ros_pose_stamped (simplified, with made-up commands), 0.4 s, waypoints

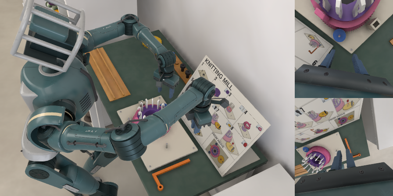R 537 -170 221, 0 0 -100, 25 -97 0, 14. L 459 154 67, 1 0 -100, -77 64 -1, 54. Base. Camera 334 -840 1143, 3 67 -74, 100 -4 0
right_pose: {position: {x: 0.5370, y: -0.1702, z: 0.2214}, orientation: {x: -0.992, y: -0.127, z: 0.001, w: 0.001}}
right_gripper: {position: 0.0143}
left_pose: {position: {x: 0.4590, y: 0.1545, z: 0.0672}, orientation: {x: -0.423, y: 0.906, z: -0.002, w: 0.004}}
left_gripper: {position: 0.0542}
base: {forward: 0.0000, left: 0.0000, turn_left: 0.000}

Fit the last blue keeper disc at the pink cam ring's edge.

right_pose: {position: {x: 0.5370, y: -0.1704, z: 0.2216}, orientation: {x: -0.992, y: -0.127, z: 0.001, w: 0.001}}
left_pose: {position: {x: 0.4864, y: 0.2983, z: 0.0814}, orientation: {x: -0.362, y: 0.932, z: -0.004, w: 0.003}}
base: {forward: -0.0001, left: -0.0001, turn_left: 0.000}
